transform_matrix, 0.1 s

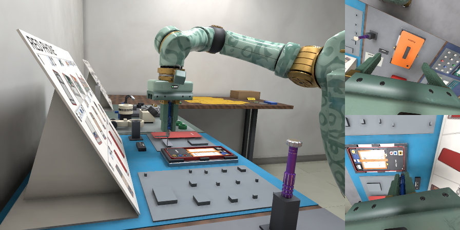R 559 -306 78, 1 0 -100, 100 6 1, 13. L 535 225 234, 0 0 -100, 0 100 0, 110. Base. Camera 807 268 221, -40 -90 -18, -91 40 5
right matrix: -0.061 0.998 0.006 0.559 0.998 0.061 -0.002 -0.306 -0.003 0.006 -1.000 0.078; gripper: 0.013
left matrix: -1.000 -0.001 -0.002 0.535 -0.001 1.000 0.000 0.225 0.002 0.000 -1.000 0.234; gripper: 0.110
base: 0.000 0.000 0.000

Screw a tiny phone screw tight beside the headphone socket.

right matrix: -0.470 0.883 -0.003 0.559 0.883 0.470 0.003 -0.307 0.004 -0.001 -1.000 0.076; gripper: 0.000
left matrix: -1.000 -0.001 -0.001 0.535 -0.001 1.000 0.000 0.224 0.001 0.000 -1.000 0.234
base: 0.000 0.000 0.001
